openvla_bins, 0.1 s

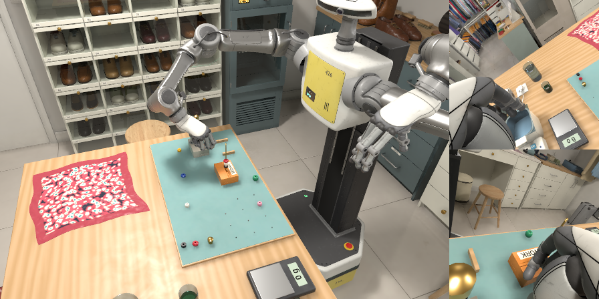R -78 -10 1299, 13 69 71, 85 29 -43, 15, tips 16 28 122, 18 73 123, 6 47 80, -11 44 71. L 332 5 749, 1 78 62, 92 -25 31, 104, tips 9 10 133, 25 -112 135, 6 -113 135, -11 -113 131. Base. Camera 888, -1 -78 -62

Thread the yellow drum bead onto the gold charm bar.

113 129 135 133 139 133 38 128 128 128 128 128 128 128 128 128 128 128 128 128 128 128 128 128 128 255 128 128 128 128 128 128 128 128 128 128 128 128 128 128 128
